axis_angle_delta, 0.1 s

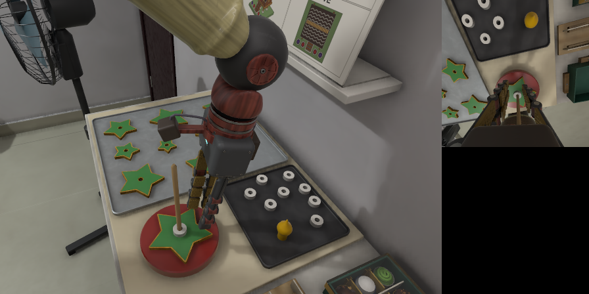R 635 -114 87, -19 4 -98, -19 -98 0, 32. Camera 518 -402 497, 34 68 -65, 91 -41 4

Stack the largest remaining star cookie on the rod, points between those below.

position: 1.9 3.2 0.0; rotation: 0.03 -0.07 1.00 2.0; gripper: 7.2
